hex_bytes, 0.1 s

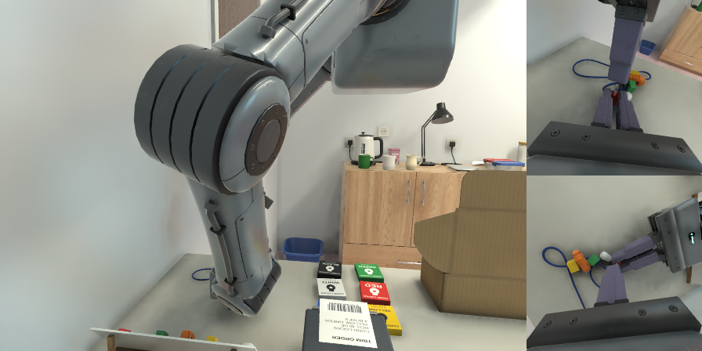R -69 330 727, 5 92 -38, -16 -37 -91, 0. L -65 362 699, -13 44 89, 99 0 14, 13. Base. Camera 380, 0 18 98, 100 0 0

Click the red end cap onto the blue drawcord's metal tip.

80B7FD806800800800FF0800800800800800800FFF800800800
